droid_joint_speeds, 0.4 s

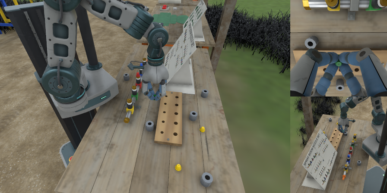R joints 15 -80 9 118 1 53 -23, 361 256 125, 1 0 -100, 5 100 0, 9, tips 0 -13 157, 14 0 156, 0 15 158, -14 0 157. Torso joints 587. Base. Camera 776 -108 588, -61 46 -65, 61 79 -2

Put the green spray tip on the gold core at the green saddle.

[-0.14, -0.51, -0.45, 0.36, 0.00, 0.09, 0.66, 1.00, 0.000, 0.000, 0.000, 0.000, 0.000, 0.000, 0.000, 0.000, 0.000, 0.000, 0.000, 0.000, 0.000, 0.000, 0.000, 0.000]
